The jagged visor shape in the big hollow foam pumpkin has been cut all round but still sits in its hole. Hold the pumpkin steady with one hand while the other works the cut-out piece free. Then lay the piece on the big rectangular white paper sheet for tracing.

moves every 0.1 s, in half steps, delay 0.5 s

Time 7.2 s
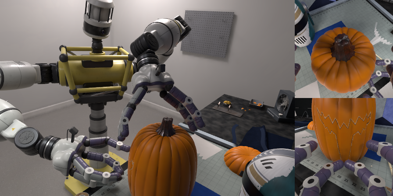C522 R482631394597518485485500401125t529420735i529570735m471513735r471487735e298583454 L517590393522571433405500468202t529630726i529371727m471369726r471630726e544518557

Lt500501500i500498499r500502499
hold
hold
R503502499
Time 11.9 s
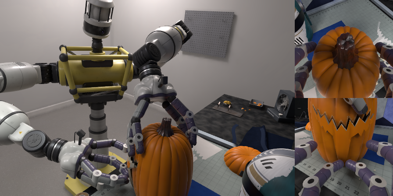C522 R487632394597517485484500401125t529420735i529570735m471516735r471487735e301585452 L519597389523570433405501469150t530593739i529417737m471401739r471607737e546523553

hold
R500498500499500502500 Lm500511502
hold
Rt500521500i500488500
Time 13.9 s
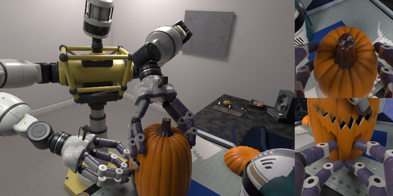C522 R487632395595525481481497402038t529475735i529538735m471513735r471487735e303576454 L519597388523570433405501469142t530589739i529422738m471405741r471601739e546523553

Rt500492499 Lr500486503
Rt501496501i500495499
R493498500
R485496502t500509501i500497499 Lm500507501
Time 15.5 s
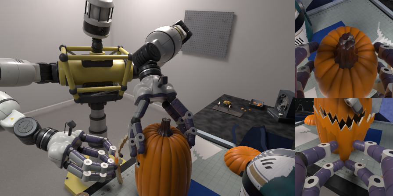C522 R474630397595525481481497402036t529474735i529535736m471513735r471487735e291573457 L519597389523570433405501469141t530589739i529423739m471406740r471601738e546523553

R464468543454470495500 Lt500505500i500494501m500495501r500505501
R481470549451468495500 Lt500522497i500467498m500474491r500522491
R491470553453466497500 Lt500538487i500446487m500465482r500533481
R500470554452466498500 Lt500536484i500454485m500465482r500532481
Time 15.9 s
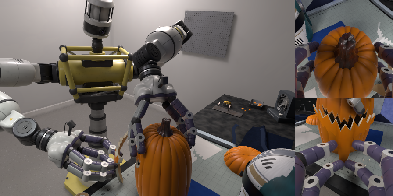C522 R473629398596523483484494401036t530472735i529534736m471513735r471487735e289573458 L519597388523570432405501469141t530590740i529423739m471406740r471602738e546522553

R508470555452466498500 Lt500521489m500476485r500519487
R516472557452466498500 L500500500t500506496i500493494m500491494r500505497
R522476556452466498500 Lm500501500r500496503
R529478556453466499500 Lt500501500m500504504r500494505
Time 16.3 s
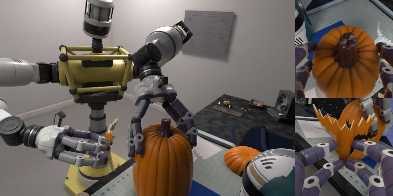C522 R464621409599516499506458409036t530472735i529533736m471513735r471487735e280574461 L519597389522570433405500469177t530605738i529403739m471391737r471615735e546523553

R535478554453466499500 L500498500t500500499i500499499
R540478553453464499500 L500488500m500502502
R545480549455464500500 L502470504
R552482549455464500500 L513430517
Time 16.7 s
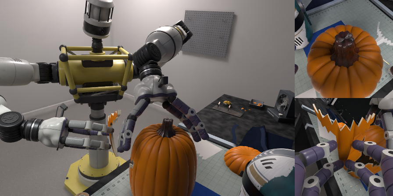C522 R466615421597518516524429434036t530472735i529533736m471513735r471487735e284571461 L519597389522571433405500469202t530634724i529367725m471363720r471639720e546523553

R557484549453466499500 L526394535
R560484547453466499500 L541380551e529458560
R562484543452466501500 L555392560
R570490539452466501500 L571408568
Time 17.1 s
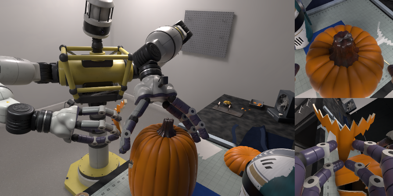C522 R472611432592524530534413465036t530472735i529533736m471513735r471487735e291567459 L519597388522571433405500469202t530634724i529367724m471366724r471634724e546523553

R576492537453466499500 L584420573
R580494533455466500500 L591430578e562482583
R585496529454466502500 L594444580e562488583
R592498526453466504500 L599454583e565496585
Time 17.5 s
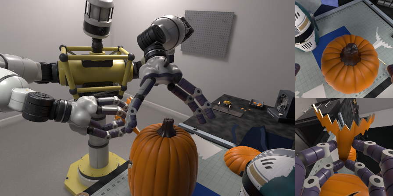C522 R482608442583536543538408505036t530472735i529533736m471513735r471487735e308560457 L524578395523570432405501469202t530634723i529367724m471367724r471634724e549517561

R598502523452468501500 L605464584e566506583
R603508517451472500500 L606472583e564512582
R609514511450474497500 L605478581e563518581
R616518503448476493500 L610482585e569530578
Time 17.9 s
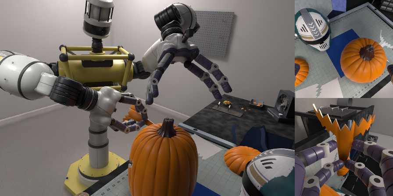C522 R497607450571552548531416545036t530472735i529533736m471513735r471487735e330553457 L540560410522570432405500469202t530634723i529367724m471367724r471634724e561511578

R615526496449478492500 L610488585e576550571
R614534484449482492500 L608492581
R611540477449484492500 L609496582
R595538476458488493500 L611498583
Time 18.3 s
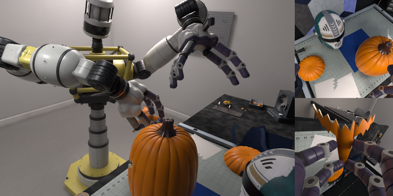C522 R516609454558569543516438577036t530472735i529533736m471513735r471487735e358547463 L561552427522570432405500470202t530634723i529367724m471367724r471633724e576512596

R574536475468494494500 L601500577e539536569
R554530477477500495500 L567502548
R537522483483502497500
R517510487490502496500
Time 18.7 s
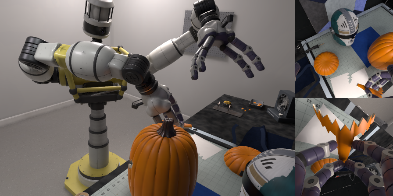C522 R543615452554580525495473596036t530472735i529533736m471513735r471487735e390549476 L587548447522570432405500470202t530634723i529367724m471367724r471633724e594523617

hold
L500502500
R499500497
R499500497498502499500
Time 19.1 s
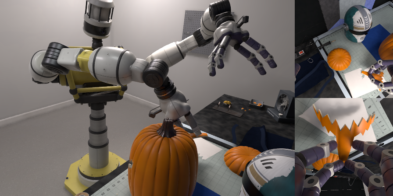C522 R556622448554583514487492599036t530472735i529533736m471513735r471487735e401554481 L605548460521570432405499470202t530634723i529367724m471367724r471633724e600529627

hold
hold
R500500500
hold
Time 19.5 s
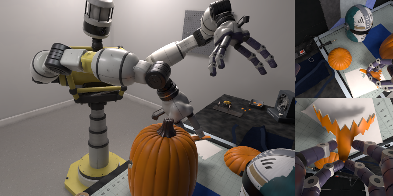C522 R558623446555583510488496599036t530472735i529533736m471513735r471487735e403554482 L604548459522571433405500469202t530634723i529367724m471367724r471633724e600528626

hold
hold
Re499516490
Re497528482
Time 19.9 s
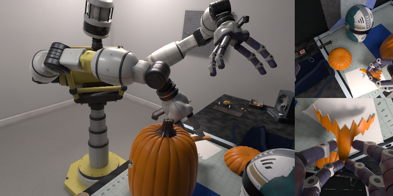C522 R558623446555583509488497599036t530472735i529533736m471513735r471487735e402553482 L604548459522571433405500469202t530634723i529367724m471367724r471633724e600528626

Re494532480
Re497536479
R500500500e497536482
Re497546479 L500500500
Re500546481
Re502542485
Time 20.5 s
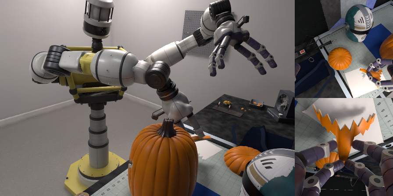C522 R558623446555583509488497599036t530472735i529533736m471513735r471487735e402556480 L604548459522571433405500469202t530634723i529367724m471367724r471633724e600528626

R506508506e507544488
R514524511e515542495
R524534515e521530504
R525536516
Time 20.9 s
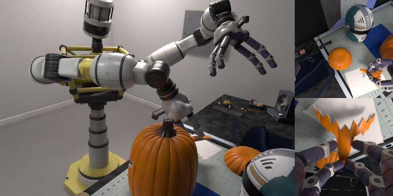C522 R558623446555583509489497599036t530472735i529533736m471513735r471487735e401565476 L604548459522571433405500469202t530634723i529367724m471367724r471633724e600528626

R523532509500500500500
R518526504
R517524503
R515522502
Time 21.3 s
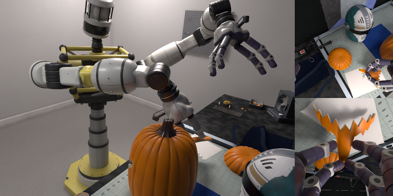C522 R560626447555583509488497599036t530472735i529533736m471513735r471487735e402571474 L604548459522571433405500469202t530634723i529367724m471367724r471633724e600528626

R512520503
R512518503
R509512501
hold
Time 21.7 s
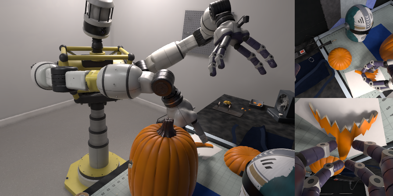C522 R565632449555583510488496599036t530472735i529533736m471513735r471487735e407576477 L604548459522571433405500469202t530634723i529367724m471367724r471633724e600528626

hold
hold
Rt500489500i500508500 L500500500
Rt500492498i500506499
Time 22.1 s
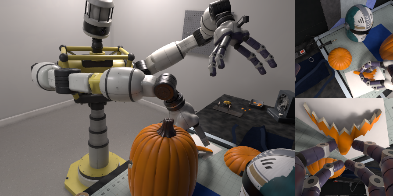C522 R567636449555583510488496599035t530472735i529533735m471513735r471487735e410578479 L604548459522571433405500469202t530634723i529367724m471367724r471633724e600528626

Rt500493497
R500502500t500489499i500507500
Rt500488501i500509500
Rt500491502i500509500
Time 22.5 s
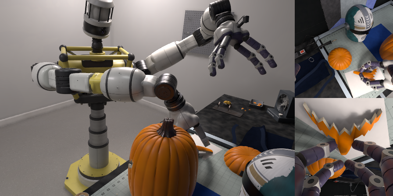C522 R567636449555583510488496599035t530472735i529533735m471513735r471487735e411578479 L604548459522571433405500469202t530634723i529367724m471367724r471633724e600528626

Ri500507500
hold
hold
hold
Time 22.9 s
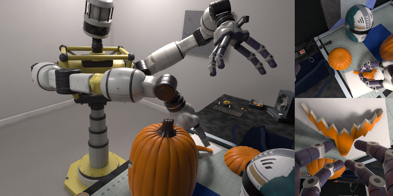C522 R568637449555583509488496599056t530459733i529541735m471513735r471487735e411579479 L604548459522571433405500469202t530634723i529367724m471367724r471633724e600528626

R500498500
hold
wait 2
R497480498
R489460498
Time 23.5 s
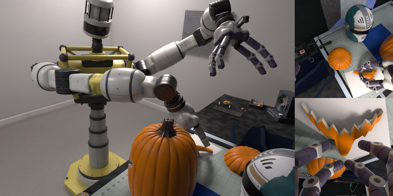C522 R568637449555583510488496599070t530453734i529549735m471513735r471487735e410579479 L604548459522571433405500469202t530634723i529367724m471367724r471633724e600528626

R480434497
R472422499
R467414503502500501500
R466416509
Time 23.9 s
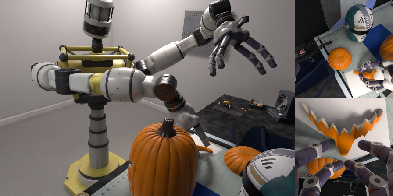C522 R568637449555583510488496599070t530453734i529549735m471513735r471487735e410579479 L604548459522571433405500469202t530634723i529367724m471367724r471633724e600528626

R467414512
R466414517
R465416518 L500500500
R468426518
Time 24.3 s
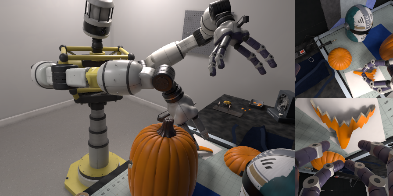C522 R563622449555583509489497599070t530453734i529549735m471513735r471487735e405570477 L604548459522571433405500469202t530634723i529367724m471367724r471633724e600528626

R478452512
hold
hold
hold
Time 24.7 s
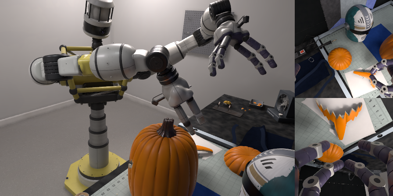C522 R557606451555583509489497599070t530453734i529549735m471513735r471487735e400562476 L604548459522570433405500469202t530634723i529367724m471367724r471633724e600528626

hold
hold
hold
hold
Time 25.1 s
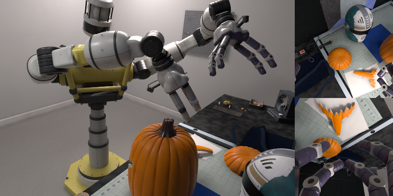C522 R552596454555583509489497599070t530453734i529549735m471513735r471487735e396556476 L604548459522571433405500469202t530634723i529367724m471367724r471633724e600528626

hold
hold
hold
hold
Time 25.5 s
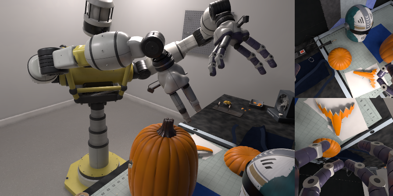C522 R552596454555583510488496599070t530453734i529549735m471513735r471487735e396556476 L604548459522571433405500469202t530634723i529367724m471367724r471633724e600528626

hold
hold
hold
hold
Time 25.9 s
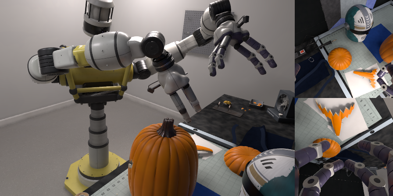C522 R552596454555583510488496599070t530453734i529549735m471513735r471487735e396556476 L604548459522571433405500469202t530634723i529367724m471367724r471633724e600528626

hold
hold
hold
hold
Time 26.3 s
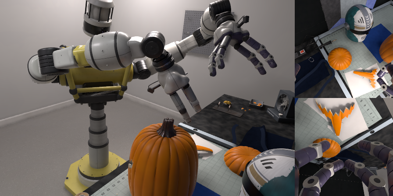C522 R552596454555583510488496599070t530453734i529549735m471513735r471487735e396556476 L604548459522571433405500469202t530634723i529367724m471367724r471633724e600528626

done
